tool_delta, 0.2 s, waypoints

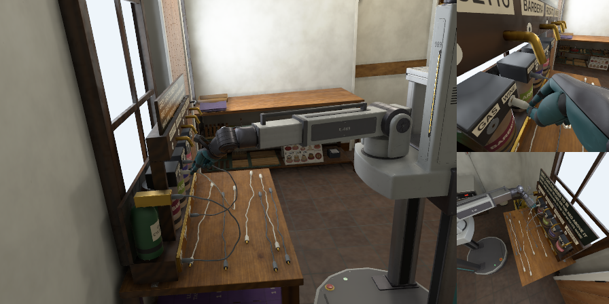R -180 502 1181, -62 79 -5, -9 0 100, 0, tips 14 46 121, 16 59 122, 6 37 79, -8 28 65, -17 31 57. Base. Camera 798, -3 34 94, 100 8 0

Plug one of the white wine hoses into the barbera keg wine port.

R509499508500501499500t506528484i506473488m500499496r500500498l500500500 B500500500
